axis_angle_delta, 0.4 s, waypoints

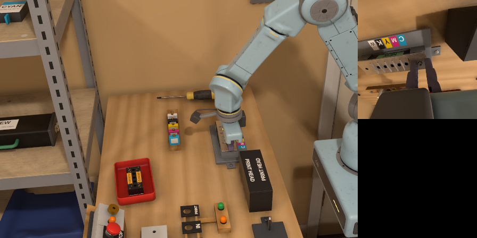R 447 -30 911, -1 -1 -100, -4 100 -1, 14. Base. Camera 592 1047 1755, -1 -82 -57, -100 5 -7

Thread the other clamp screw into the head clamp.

position: 0.0 -0.1 0.2; rotation: -0.21 0.33 0.92 0.4; gripper: 2.3
base: 0.0 0.0 0.0
